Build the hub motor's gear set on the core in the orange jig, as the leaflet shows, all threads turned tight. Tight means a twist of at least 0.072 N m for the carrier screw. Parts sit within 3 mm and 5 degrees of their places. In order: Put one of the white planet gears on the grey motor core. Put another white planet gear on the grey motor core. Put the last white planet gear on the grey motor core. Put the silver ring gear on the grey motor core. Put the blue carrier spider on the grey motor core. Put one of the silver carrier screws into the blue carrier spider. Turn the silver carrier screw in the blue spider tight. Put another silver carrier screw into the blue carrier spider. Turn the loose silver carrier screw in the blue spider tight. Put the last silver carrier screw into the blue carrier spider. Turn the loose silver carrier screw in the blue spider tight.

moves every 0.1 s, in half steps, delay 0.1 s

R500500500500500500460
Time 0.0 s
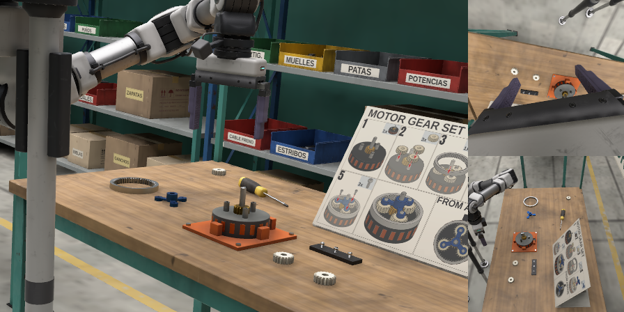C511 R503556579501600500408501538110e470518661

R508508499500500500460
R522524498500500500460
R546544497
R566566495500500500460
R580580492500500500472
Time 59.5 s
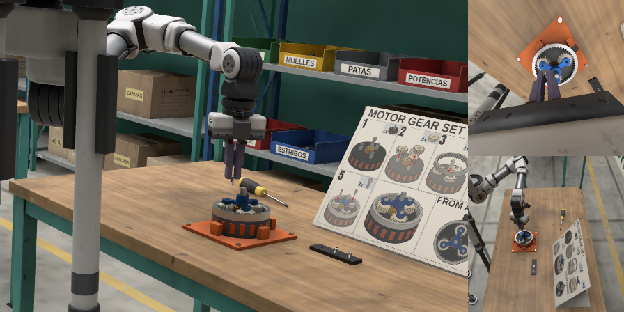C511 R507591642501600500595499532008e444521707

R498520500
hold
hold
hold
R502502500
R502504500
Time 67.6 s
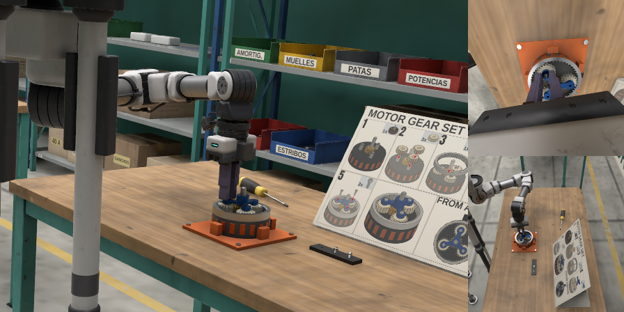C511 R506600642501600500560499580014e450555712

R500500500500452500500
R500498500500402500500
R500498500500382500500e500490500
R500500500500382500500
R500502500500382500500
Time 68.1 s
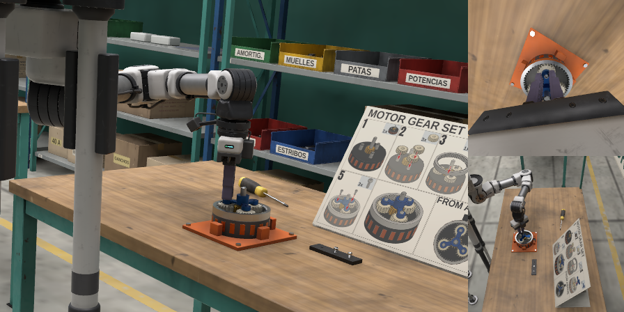C511 R506600642501600500496500600014e450553712

R500502500500380500500
R500498500498380498500
R500498500498380500500
R500500500498380500500
R500500500500382500500e500488498
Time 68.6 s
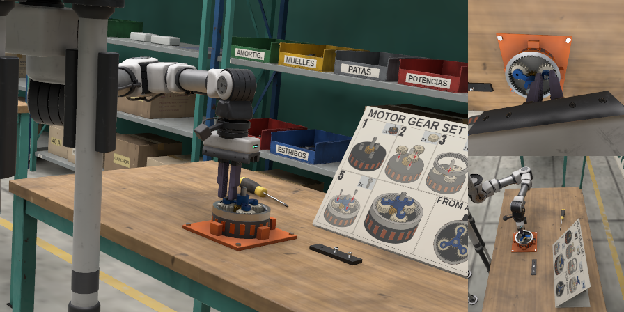C511 R506600642501600500409501542014e449549712

R500500500500382500500
R500500500500380500500
R500500500500380500500
R500500500500380500500
R500500500498382500500
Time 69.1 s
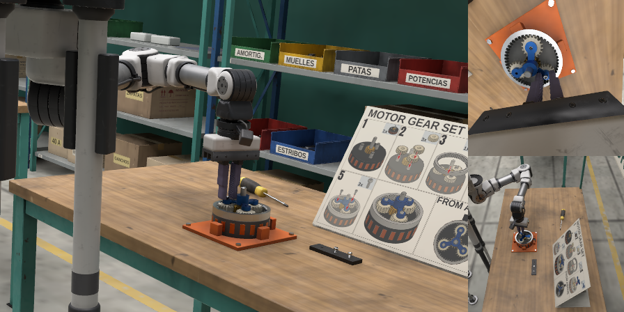C511 R506600642501600501421501438014e448543711

R500500500498382498500e494482498
R500500500500380500500
R500500500500380500500
R500500500500380500500
R500500502500382500500e496476496
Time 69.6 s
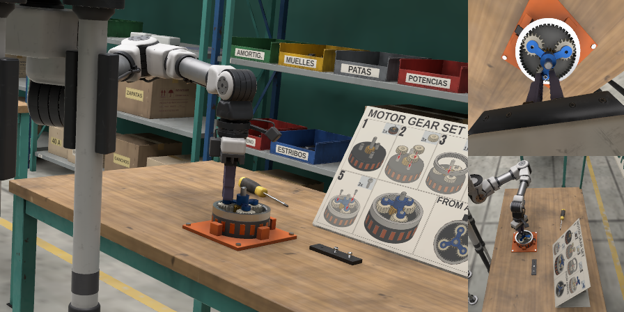C511 R506600642501600500520500402014e448537711

R500498502500382500500
R500500500500380500500
R500500500500380500500
R500500500500382498500e495472492
R500500500500384498500
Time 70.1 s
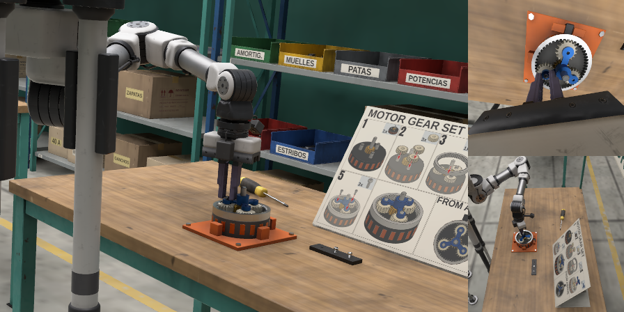C511 R506600642501600501596499473014e447529709

R500500498498392500486
R500500500498430500500
R500500500500478500500
R500500500500542500500
R500500500500592500500
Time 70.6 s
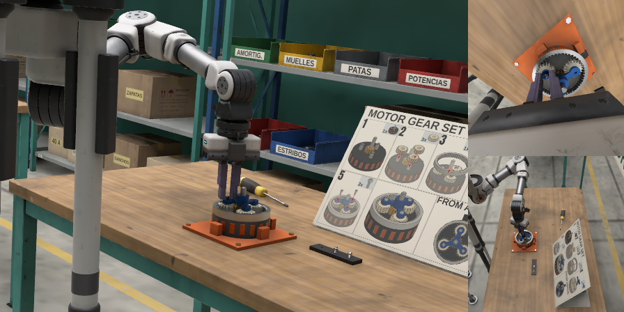C511 R506600642501600500595498531009e446523707

R500500500500616500500e505536510
R500500500500620500500
R500500500500620500500
R500500500502618500500e507536508
R500500500502618500500
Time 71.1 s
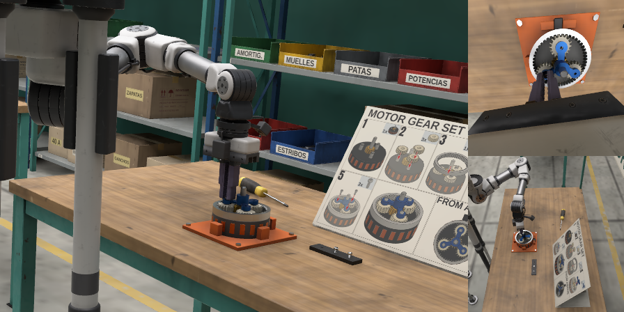C511 R506600642501600500573499432008e446531710

R500500500500620500500
R500500498500620500500
R500500498500620500500
R500500498500620500500
R500500498500618500500
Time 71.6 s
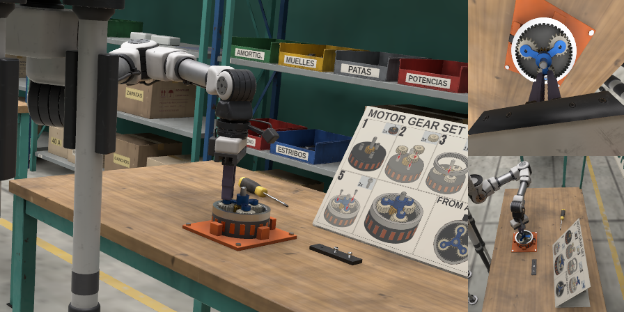C511 R506600642501600501473501404008e448539711

R500500498500618500500e502526504
R500500498500620500500
R500500498500620500500
R500500498500620502500
R500500498500620502500e508528499
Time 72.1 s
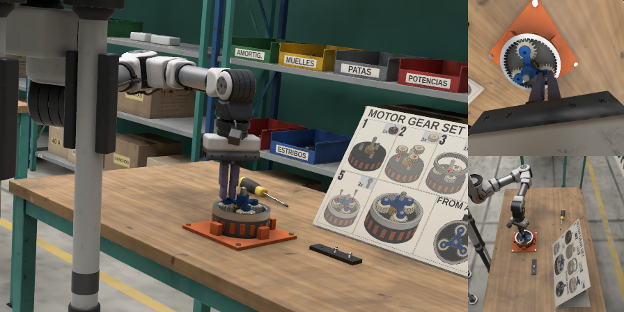C511 R506600642502600500402502481008e448545712

R500500498500620500500
R500500498500618500500
R500500498500618500500
R500500498500620500500
R500500498500620500500
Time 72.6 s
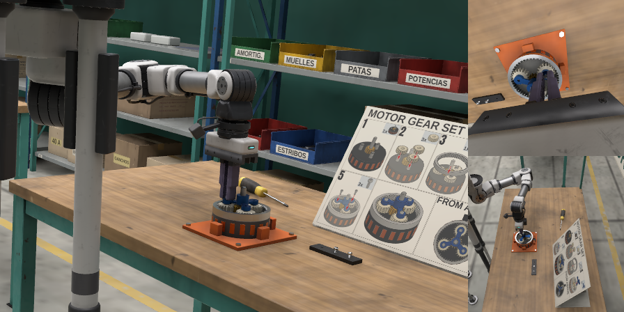C511 R506600642501600500438501579008e449550712

R500500498500620500500
R500500498500620500500e506520498
R500500498502618500500
R500500498502608500510
R500500498500570500506
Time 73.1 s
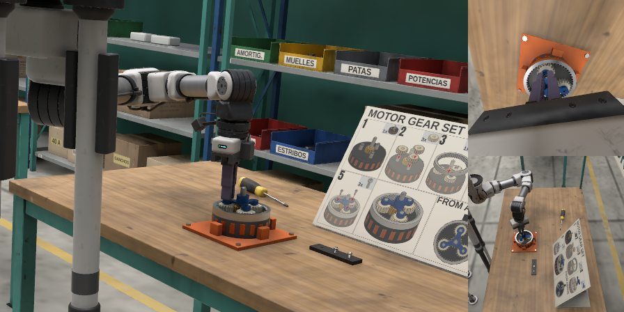C511 R506600642501600501541499591008e450555712

R500500498500528500500
hold
R500500500500500500500
hold
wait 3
R500500500500452500500
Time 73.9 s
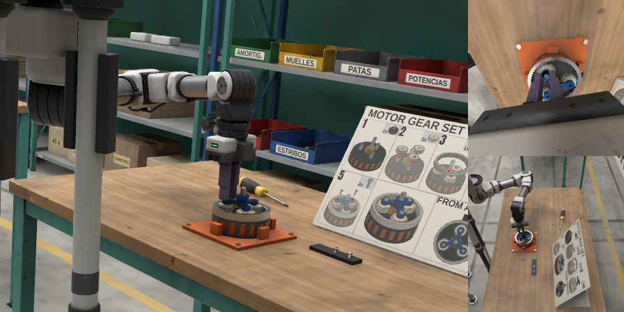C511 R506600642501600500560499580014e450555712

R500500500500402500500
R500500500498382500500e500490498
R500500500498382500500
R500500500498380500500
R500500500500380500500
